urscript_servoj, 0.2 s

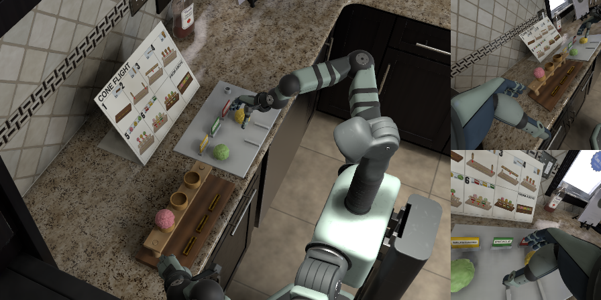R joints 137 62 47 120 61 22 10, 521 -308 110, 28 31 -91, 76 -65 1, 76, tips 12 -5 104, 18 83 105, 3 83 105, -11 83 102. L joints 167 81 56 106 84 -37 -64, 381 330 259, -14 -39 -91, -94 33 0, 81, tips 13 10 103, 18 -89 104, 3 -90 105, -11 -90 102. Torso joints 737. Base. Camera 64 819 1506, 25 -56 -79, -90 -43 2
servoj([2.3893, 1.0771, 0.8273, 2.0972, 1.0599, 0.3839, 0.1735]) # right
rq_move(16) # right
set_thumb([0.012, -0.005, 0.104]) # right
set_index([0.018, 0.083, 0.105]) # right
set_middle([0.003, 0.083, 0.105]) # right
set_ring([-0.011, 0.083, 0.102]) # right
servoj([2.9096, 1.4191, 0.9858, 1.8582, 1.4693, -0.6388, -1.1129]) # left
rq_move(0) # left
set_thumb([0.013, 0.010, 0.103]) # left
set_index([0.018, -0.089, 0.104]) # left
set_middle([0.003, -0.090, 0.105]) # left
set_ring([-0.011, -0.090, 0.102]) # left
set_torso([0.737])
set_base([0.000, 0.000, 0.0000])

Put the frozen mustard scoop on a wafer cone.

servoj([2.3709, 1.1963, 0.8264, 2.0491, 1.0754, 0.4216, 0.0875]) # right
rq_move(14) # right
set_index([0.018, 0.084, 0.105]) # right
servoj([2.9080, 1.4241, 0.9844, 1.8634, 1.4672, -0.6343, -1.1126]) # left
set_torso([0.739])
set_base([0.000, 0.000, 0.0001])
